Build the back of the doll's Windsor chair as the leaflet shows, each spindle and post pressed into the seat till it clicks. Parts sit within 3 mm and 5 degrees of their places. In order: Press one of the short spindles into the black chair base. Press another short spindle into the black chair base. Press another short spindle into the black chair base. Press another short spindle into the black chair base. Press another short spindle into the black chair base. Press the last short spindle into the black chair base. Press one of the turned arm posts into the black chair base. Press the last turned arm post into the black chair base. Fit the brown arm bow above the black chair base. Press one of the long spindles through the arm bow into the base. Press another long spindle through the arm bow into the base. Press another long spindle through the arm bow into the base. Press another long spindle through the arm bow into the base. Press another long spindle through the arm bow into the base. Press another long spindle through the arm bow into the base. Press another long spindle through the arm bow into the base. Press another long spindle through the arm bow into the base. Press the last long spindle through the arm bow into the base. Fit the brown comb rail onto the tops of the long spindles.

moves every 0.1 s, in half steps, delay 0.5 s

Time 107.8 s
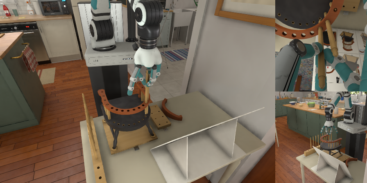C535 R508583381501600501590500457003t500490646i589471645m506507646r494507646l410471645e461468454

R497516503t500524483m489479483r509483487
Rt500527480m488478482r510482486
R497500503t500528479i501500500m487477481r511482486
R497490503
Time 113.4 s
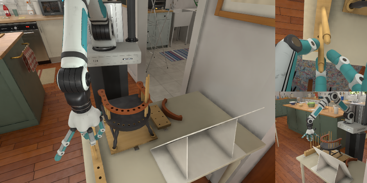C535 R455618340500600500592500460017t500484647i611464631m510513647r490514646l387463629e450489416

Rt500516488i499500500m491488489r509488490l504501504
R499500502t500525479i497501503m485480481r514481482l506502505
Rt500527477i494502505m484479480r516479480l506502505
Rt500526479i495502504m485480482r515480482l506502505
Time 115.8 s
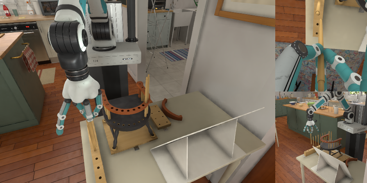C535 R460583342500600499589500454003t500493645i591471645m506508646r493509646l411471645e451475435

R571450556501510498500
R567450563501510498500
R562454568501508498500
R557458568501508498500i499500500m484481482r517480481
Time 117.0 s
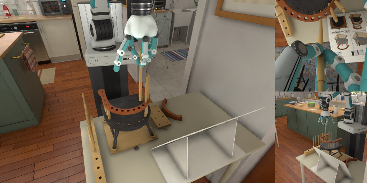C535 R503555375500600498577499436003t500493645i589471645m506508646r493509646l411471645e455465462

hold
R498508501
R498520499t499524482m483481482
R498524499
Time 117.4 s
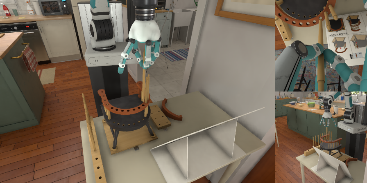C535 R505558376501600499576498435003t500493645i589471645m506508646r493509646l411471645e455465462

R498520501
hold
R498502501
hold
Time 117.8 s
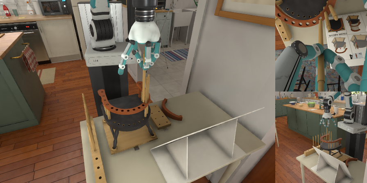C535 R505561376501600499576498435003t500493645i589471645m506508646r493509646l411471645e456465461

hold
hold
hold
R497502503
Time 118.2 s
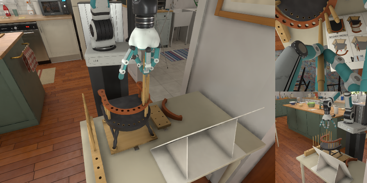C535 R505564376501600499576498435003t500493645i589471645m505508646r493509646l411471645e456465460

R497510503
R497514503t499524482r518480481
R498516501
R498524501
R497534503
R497544503
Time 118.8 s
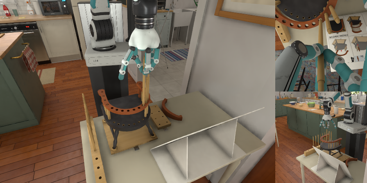C535 R505565376501600499576498435003t500493645i589471645m505508646r493509646l411471645e457466460

R499550504
R499550502498500499500
R498546501
R497538503
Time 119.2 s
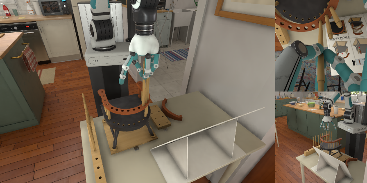C535 R505571376501600499576498435003t500493645i589471645m505508646r493509646l411471645e458466458

R498528501
R497524503t499524482r518480480
R498522501t499524482
R498518501t499524483
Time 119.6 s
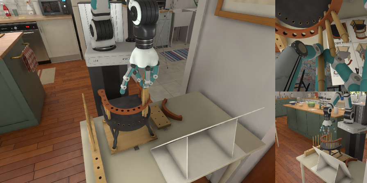C535 R505582376501600498576498435003t500493645i589471645m505508646r493509646l411471645e460468454

R498514501t499523482
R497516503t499523482
Rt499524482
R498502501t500526480m486480482r515480483
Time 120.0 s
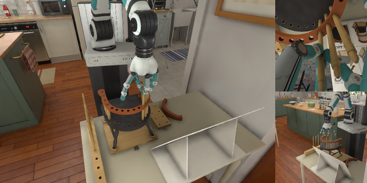C535 R505588376501600498576498435003t500493645i589471645m505508646r493509646l411471645e462469451

R498490501
R499490502
R499490502
hold
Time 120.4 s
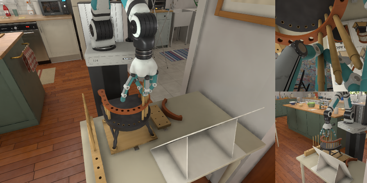C535 R505589376502600497576497435003t500492645i589471645m505508646r493509645l411471645e462469451

hold
R500494500t500514491m492490492r509489492
R500496500t500499500m499500500r500499500
Rm500501500r500501500
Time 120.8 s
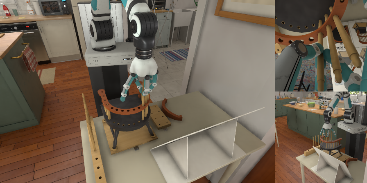C535 R505588377501600498576498435003t500492646i589471645m506507646r492509646l411471645e462469451

R498498501m500501500r500501500
Rt500501499m500501499r500501499
Rt500500499m501501499r500501499
Rt500496499i502500499m503504499r497504499l498500499
Rt500493499i511496494m503505500r497505500l488496493
Rt500493500i516495491m503504501r498504501l487496492
Rt500496501i515495490r500502501l487496492
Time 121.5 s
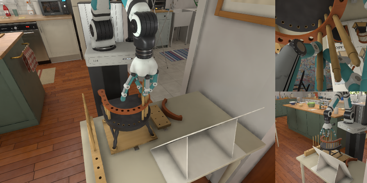C535 R505588377501600498576498435007t500489647i589471645m507509646r491510647l411471645e462469451

Rt500499501i512496491m501501501r501500501l489496492
Ri509497493l491497493
Rl492497494
Rl494498495
